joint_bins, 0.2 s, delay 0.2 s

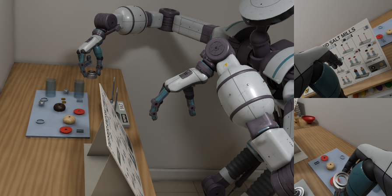R joints 117 70 -85 102 100 -52 17, 745 -313 183, -11 35 -93, 95 32 1, 29, tips 22 23 153, 22 90 155, 9 56 78. L joints 88 56 -36 140 62 -108 62, 563 210 252, 0 0 -100, -100 0 0, 119, tips 22 14 152, 30 -130 154, 6 -130 154. Torso joints 413. Base. Camera 1065 1231 809, -33 -85 -42, -94 30 13

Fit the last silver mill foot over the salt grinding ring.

127 141 131 146 120 127 143 29 128 128 128 128 128 128 128 128 128 128 128 128 128 128 128 128 255 128 128 128 128 128 128 128 128 128 128 128 128 128
